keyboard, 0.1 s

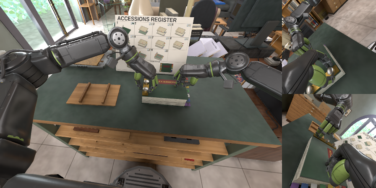R 171 373 380, -34 93 11, -89 -36 30, 0, tips 21 44 80, 17 51 125, 6 44 75, -10 40 66, -20 34 61. L 18 356 345, -1 100 0, -97 -1 26, 27, tips 13 -27 125, 24 -67 125, 7 -70 126, -10 -43 56, -22 -42 51. Base. Head 7 49. Camera 441, 0 75 66, 100 0 0

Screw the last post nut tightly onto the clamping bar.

L> q9 little 0 1 2
